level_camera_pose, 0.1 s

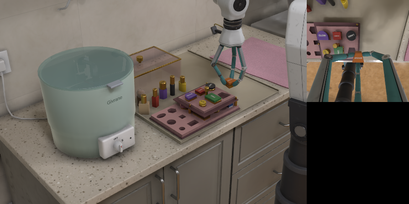R 239 776 1424, 1 100 0, 99 -1 17, 26, tips 0 -18 199, 18 11 199, -17 10 199. Base. Camera 879, -2 51 86, 100 4 0
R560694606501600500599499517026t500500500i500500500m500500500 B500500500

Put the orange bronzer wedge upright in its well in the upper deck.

R554697603500600500599500517012t500514495i481488492m519488493
